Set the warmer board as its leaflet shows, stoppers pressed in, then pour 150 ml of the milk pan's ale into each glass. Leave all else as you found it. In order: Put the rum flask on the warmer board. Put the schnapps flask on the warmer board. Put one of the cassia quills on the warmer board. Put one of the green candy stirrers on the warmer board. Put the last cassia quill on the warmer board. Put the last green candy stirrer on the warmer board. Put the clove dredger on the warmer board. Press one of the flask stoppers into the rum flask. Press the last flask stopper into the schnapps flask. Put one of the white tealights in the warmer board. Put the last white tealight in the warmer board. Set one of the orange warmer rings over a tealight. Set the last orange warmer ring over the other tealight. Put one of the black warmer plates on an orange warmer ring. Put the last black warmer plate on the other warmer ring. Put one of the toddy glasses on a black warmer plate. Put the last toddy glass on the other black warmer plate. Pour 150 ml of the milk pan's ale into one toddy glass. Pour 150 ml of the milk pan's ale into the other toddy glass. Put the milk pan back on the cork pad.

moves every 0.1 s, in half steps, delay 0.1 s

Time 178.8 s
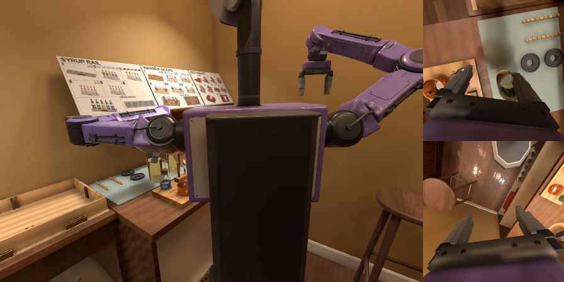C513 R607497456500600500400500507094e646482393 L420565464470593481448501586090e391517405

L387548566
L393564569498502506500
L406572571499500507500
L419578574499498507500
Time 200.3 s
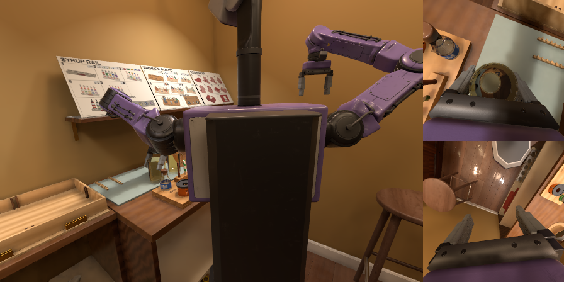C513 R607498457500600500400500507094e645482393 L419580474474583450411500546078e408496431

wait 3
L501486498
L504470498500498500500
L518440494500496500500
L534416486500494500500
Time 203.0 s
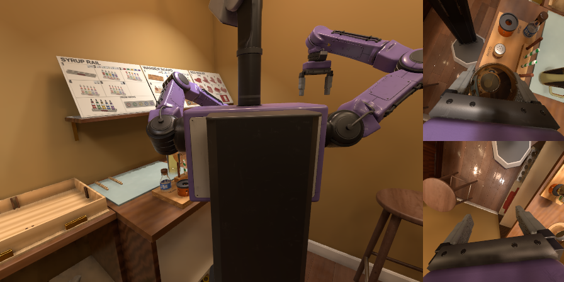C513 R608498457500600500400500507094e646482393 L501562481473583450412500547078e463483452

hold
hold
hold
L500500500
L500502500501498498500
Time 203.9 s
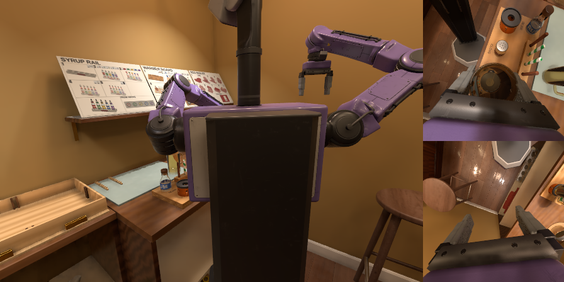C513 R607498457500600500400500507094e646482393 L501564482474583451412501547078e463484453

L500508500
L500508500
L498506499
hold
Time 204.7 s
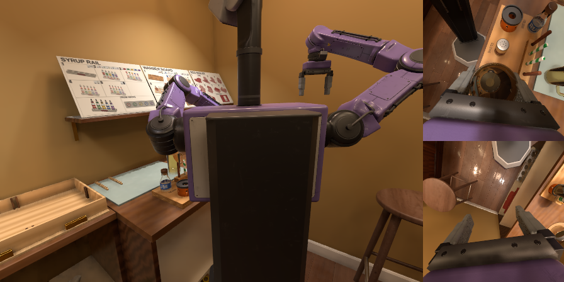C513 R607498457500600500400500507094e646482393 L501567482475583451412501547078e463485453

hold
hold
L500498500
L502486504502500501500
L505470509503500500500
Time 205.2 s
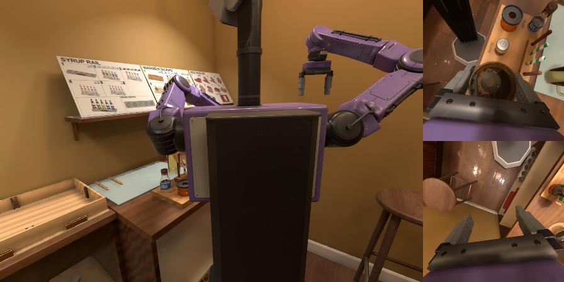C513 R607498457500600500400500507094e646482393 L501567482475583451412501547088e463485453

L509448517506500499500
L511432524507500498500e503480487
L507430521507500498500
L495440513507500498500
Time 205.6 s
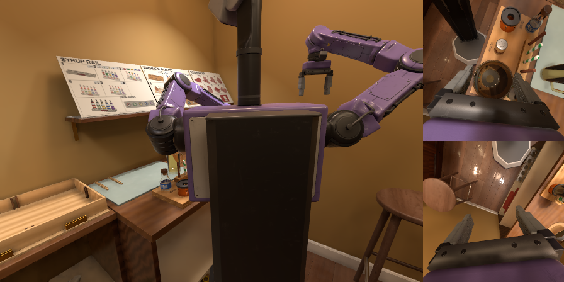C513 R607498457500600500400500507094e646482393 L503560484475585453412500547088e464482452

L464454500505500497500
L433462488505500497500
L402472476505500497500
L384480470505500497500e393470455
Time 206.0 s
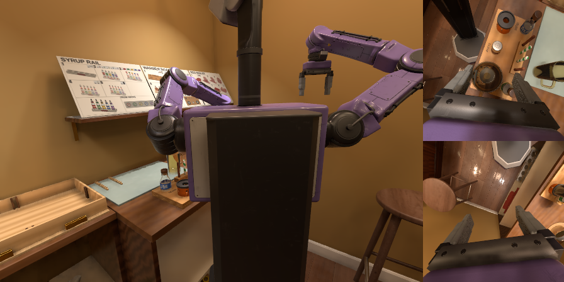C513 R608498457500600500400500507094e645482393 L498551485477587456412500547088e459477448

L373488464504500498500e386480451
L370494464e387490447
L369498463e394496445
L370500462500500500500e399502441
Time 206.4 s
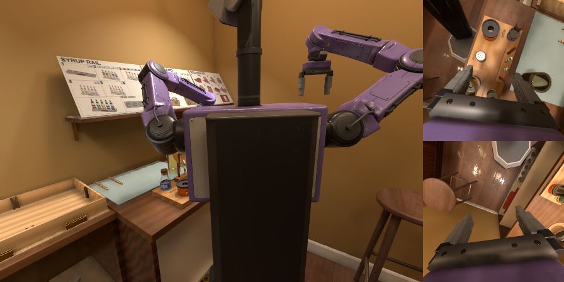C513 R607497457500600500400500507094e645482393 L478548480479589459412500547088e441473440

L370500462e404508438
L370500462499502502500e409514434
L368500460498502503500e418520436
L370498462495502503500e428522436
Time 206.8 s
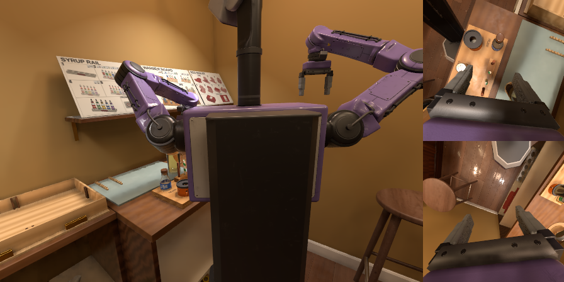C513 R607498457500600500400500507094e646482393 L456548474479589459411500547088e423474429

L376494464491500505500e443518443
L388488468488500509500e462512455
L414484476487500507500
L444482484487500507500
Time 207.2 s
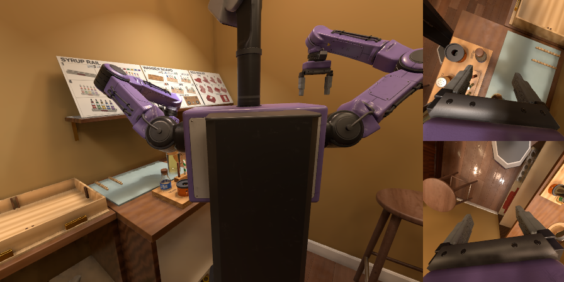C513 R607497457500600500400500507094e645482393 L435547468477587456412500547088e412477419

L471486492
hold
L496498499498500503500
hold
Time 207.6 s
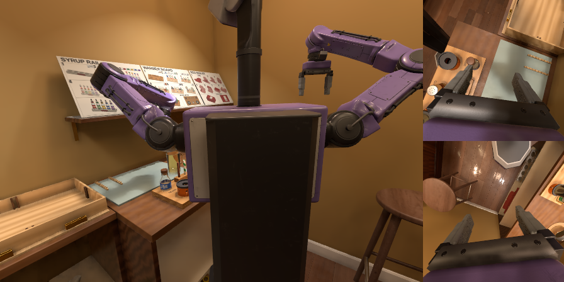C513 R607498457500600500400500507094e645482393 L428544466475584452412501547088e412476417

hold
hold
B495500500
B483500500
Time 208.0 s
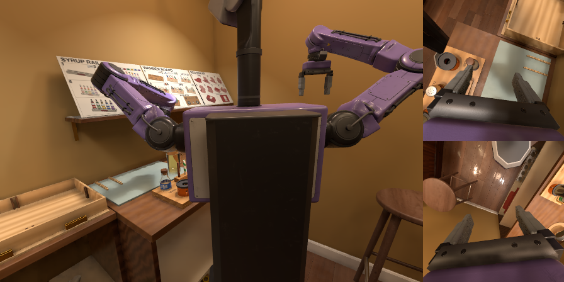C513 R607497457500600500400500507094e645482393 L428545466474583451412500547088e412476418

B468500500
B458500500
B458500499
B468500499
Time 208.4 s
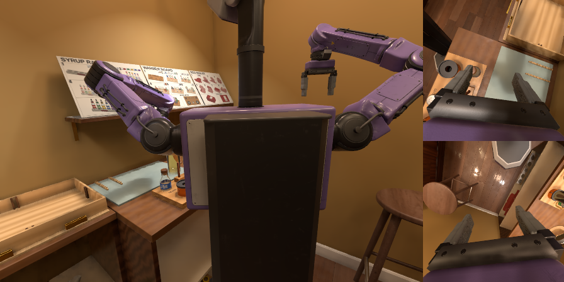C513 R606498446500600500400500507094e644482381 L427545455474583451411500546088e412476406

B485500499
B497500494
B501500483
B501500468
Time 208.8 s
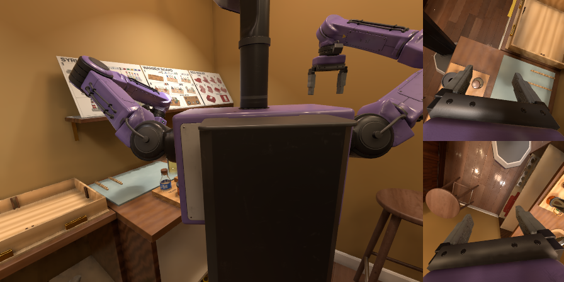C513 R606497435500600501400500508094e644482372 L427544446474584452412500547088e411476398

L503494492 B500500455
R505496486 B500500444
R504500493 L506496499 B500500435
L503502506 B500500429
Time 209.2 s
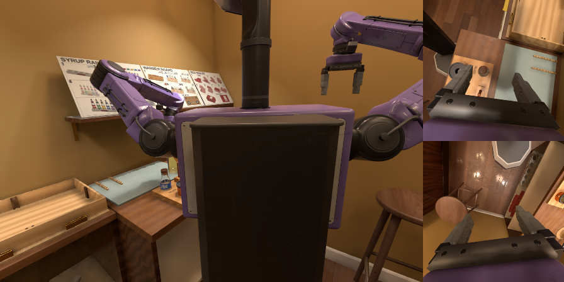C513 R617497424500600500402500520094e646482356 L440544457468583455418500558088e419476412

B500500426
B500500425
B500500427
B500500433
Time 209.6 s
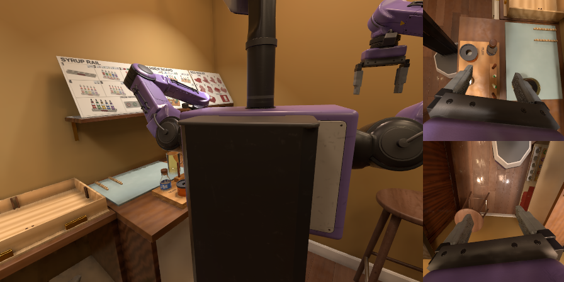C513 R632498402500600500409500541094e645482328 L467545473459583463433500574088e436476433

B500500441
B500500451
B500500462
R498498502 L496500499 B500500475
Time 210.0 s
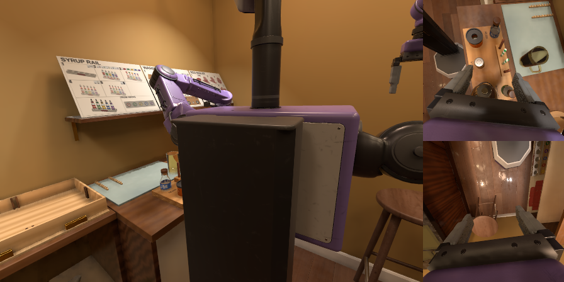C513 R640498380500600500418500557094e639482306 L491544481453583471448500585088e453476447

B500500489
L496500500 B504500498
R498500504 B512500501
B523500501
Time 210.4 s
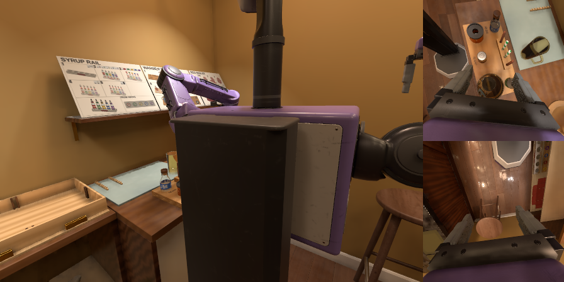C513 R641497375500600500421500561094e638482301 L497544482452583474452500588088e457476450

B533500501
B542500501
B549500501
B556500501
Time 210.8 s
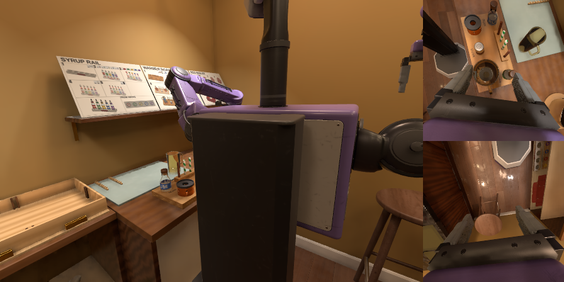C513 R649497386500600500421500561094e646482312 L504544493452583473452500588088e465476461

B561500501
B565500500
B567500500
B569500500
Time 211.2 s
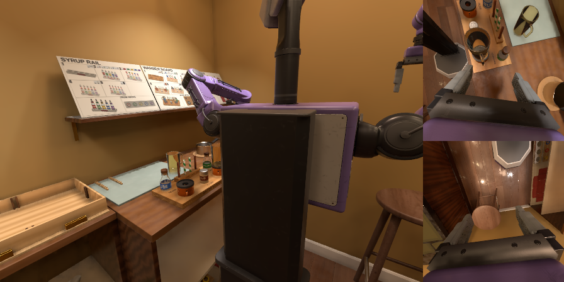C513 R665497407500600500420500561094e662482333 L520544513452583473452500588088e481476481

B568500500
B566500500
B562500500
B557500500
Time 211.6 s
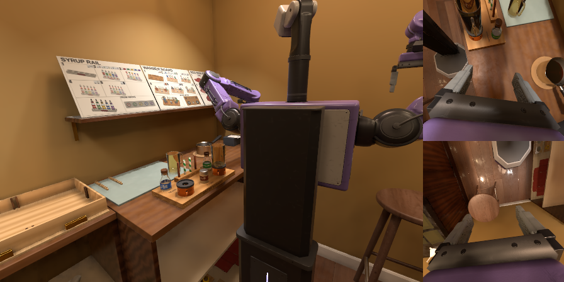C513 R683498431500600500420500561094e679482356 L538545537452583473452500588088e499476505

B551500500
B543500500
B534500500
B525500500
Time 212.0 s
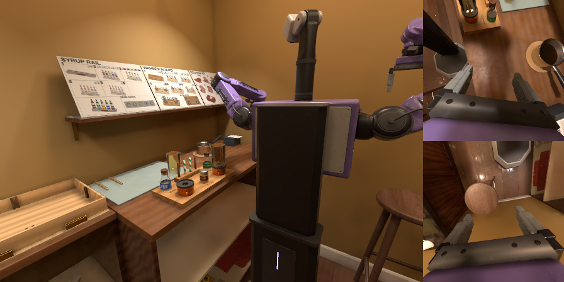C513 R697498449500600500420500561094e693482374 L552545555451583473452500588088e512476522

B516500501
hold
hold
hold
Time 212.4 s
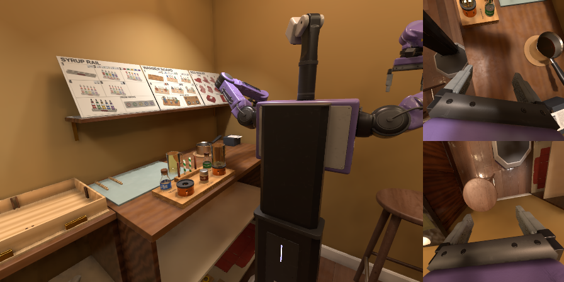C513 R701498455500600500420500560094e698482380 L556545561451583473451500587088e517476528

hold
hold
hold
hold
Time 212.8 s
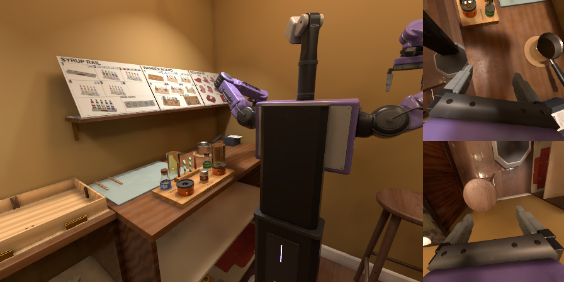C513 R701498454500600500420500560094e698482380 L556544560452583473451500587088e516476528

hold
hold
B500500504
B500500514
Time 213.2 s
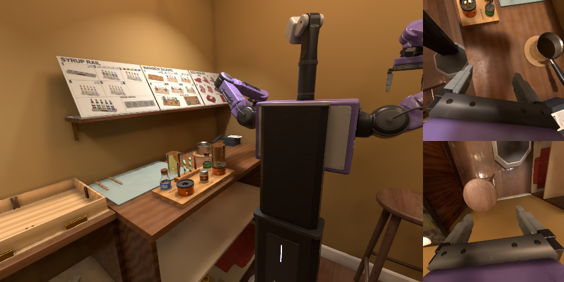C513 R701498454500600500420500561094e698482380 L556544560452583473451500587088e517476528

B500500528
B500500542
R496498503 L494500501 B500500554
B500500563
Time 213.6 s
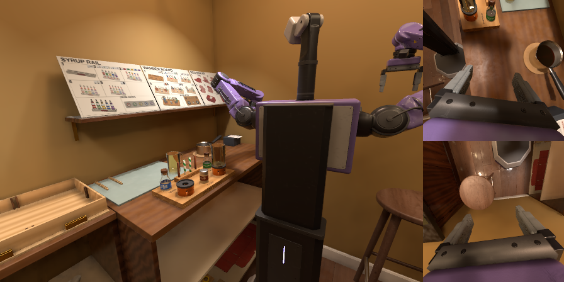C513 R699498463500600500416500554094e701482389 L546544558454583470445500584088e509476523

L496500499 B500500569
B500500573
R500500500 B500500574
B500500572
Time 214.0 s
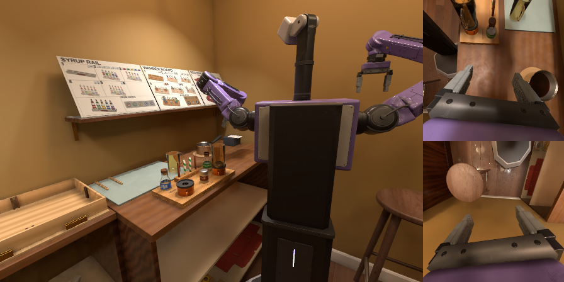C513 R688498486500600500407500536094e706482414 L520544548461583461429500571088e491476506

B500500568
B500500561
B500500551
B500500539
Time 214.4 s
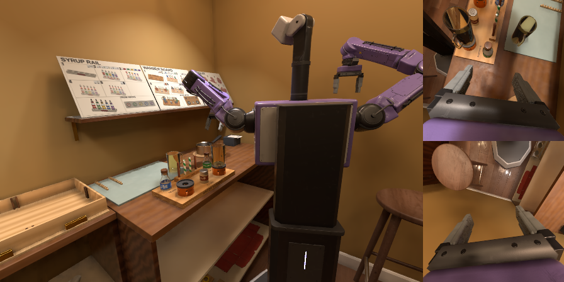C513 R674498507500600500401500516094e706482440 L496544533470583454416500555088e476476486

B500500526
R504500498 L504500501 B501500512
B508500502
L503500502 B521500499
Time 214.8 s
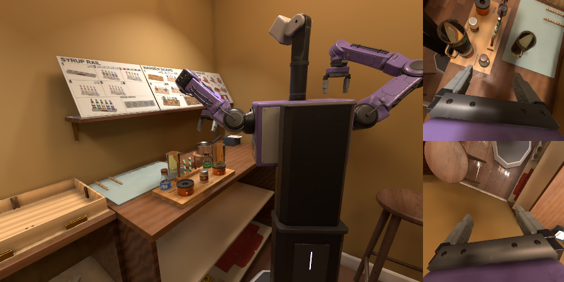C513 R666497515500600500400500508094e704482451 L487544525474583451412500547088e471476477

R504504505 B535500499
B542500499
B538500500
B526500500
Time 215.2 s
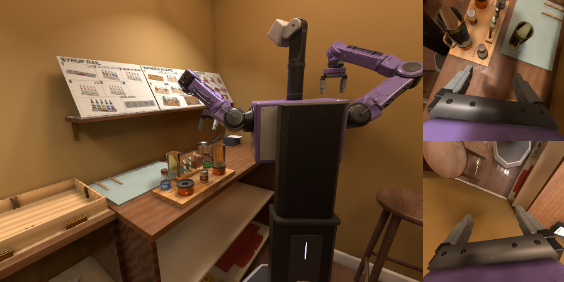C513 R668498527500600500400500508094e705482463 L489544538474583452412500548088e473476490

R498494486 B510500501
B501500505
B498500512
B499500519
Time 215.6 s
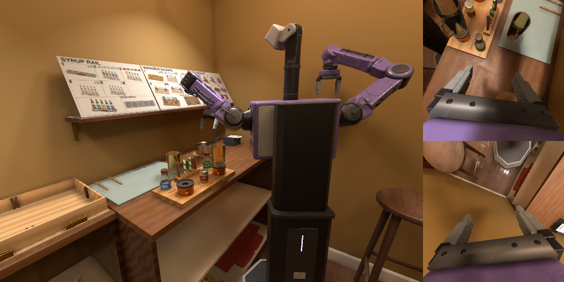C513 R668498535500600500400500508094e706482470 L489545545474583451412500547088e473476496

B500500526
R498504512 B501500533
B500500539
L498498493 B500500545
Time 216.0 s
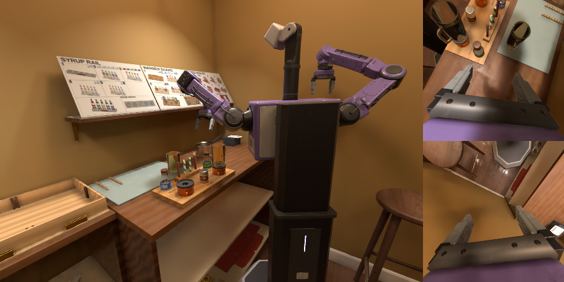C513 R661498541500600500400500500094e704482479 L482545538478583449409500540088e470476488

B500500551
B500500557
R497502505 B500500562
L498500501 B500500566
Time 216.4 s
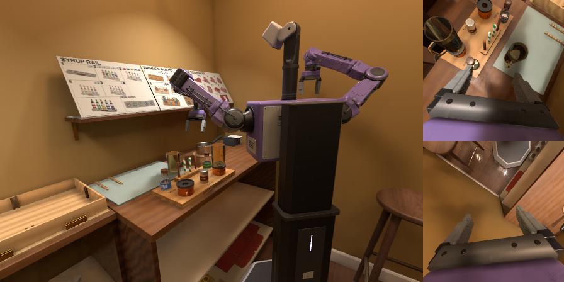C513 R646497551500600500401500485094e697482497 L469544521485583447403500526088e465476470

B500500571
B500500574
B500500577
B500500580
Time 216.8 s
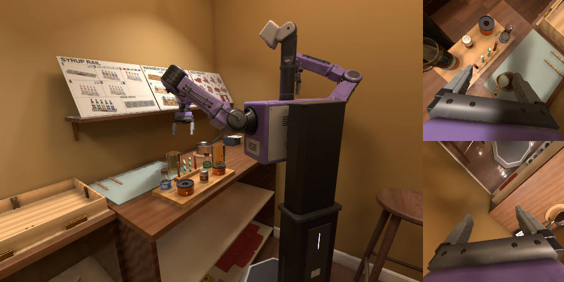C513 R622498562500600500406500465094e684482520 L455544495497583445400500505088e462476445

L500500500 B500500583
B500500584
R499498498 B500500584
B500500585
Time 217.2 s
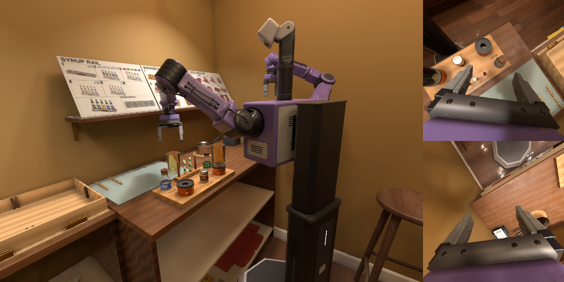C513 R593498568500600500418500443094e662482542 L447544463511583446402500481088e466476415

B500500585
B500500584
B500500582
B500500580
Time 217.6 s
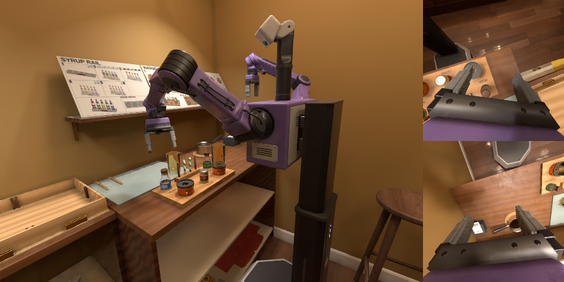C513 R561498567500600500435500424094e635481559 L447544427524583450410500456088e478476387

B500500578
B500500574
R502500500 B500500570
B500500566
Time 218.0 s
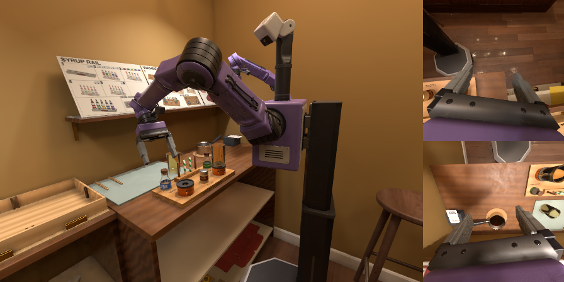C513 R533498558500600500455500411094e607481568 L455545396535583457423500437088e494476364

B500500562
B500500557
B500500551
B500500545
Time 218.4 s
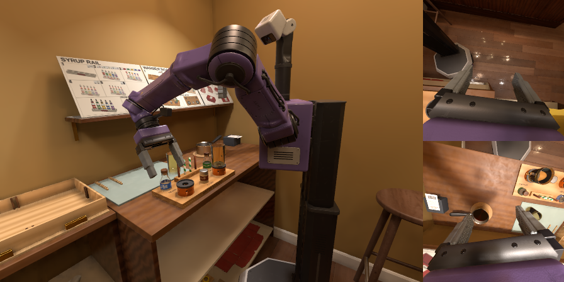C513 R513498547500600500472500404094e584482571 L467544373542583465436500423088e511476348

L501500503 B500500539
R501500503 B500500533
B500500526
B500500519
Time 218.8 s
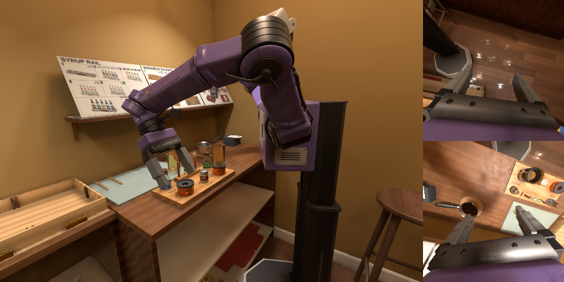C513 R502498538500600500484500401094e569482570 L477545360546583470446500416088e524476340

R502500501 L499498502 B500500512
R503500502
hold
L499500502
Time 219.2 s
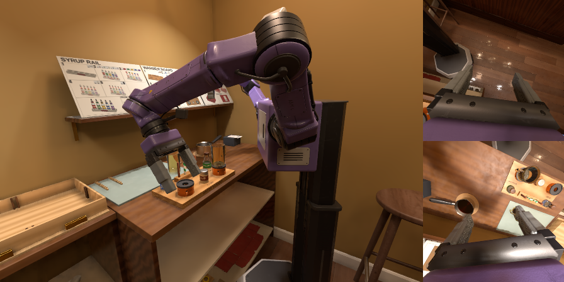C513 R498498534500600500488500401094e564482569 L480544356548583472449500414088e528476338

hold
hold
hold
hold
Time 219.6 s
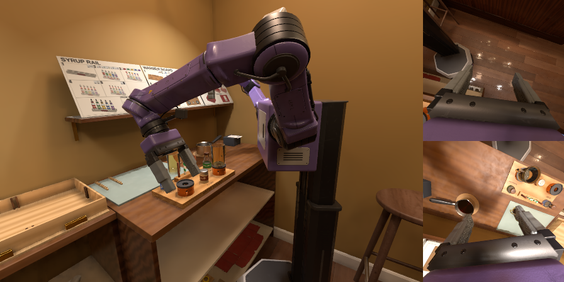C513 R498498535500600500488500401094e564482570 L480545356548583472449500414088e528476338

hold
E494500
E473500
E442500
E408500
E380500
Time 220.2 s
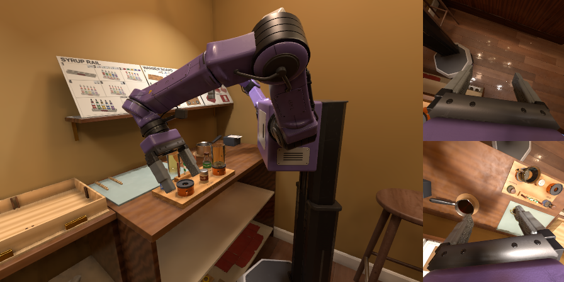C513 R498498535500600500488500401094e564482570 L480545356548583472449500414088e528476338

E363500
E360500
E370500
E393500
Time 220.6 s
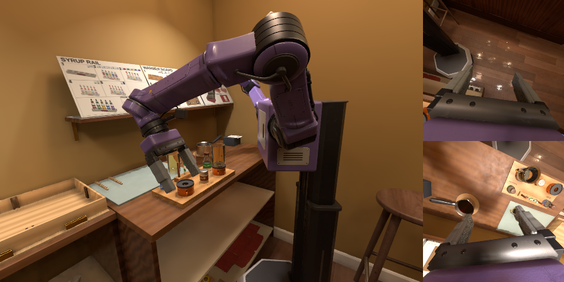C513 R498498535500600500488500401094e564482570 L480544356548583472449500414088e528476338

E427500
hold
hold
hold
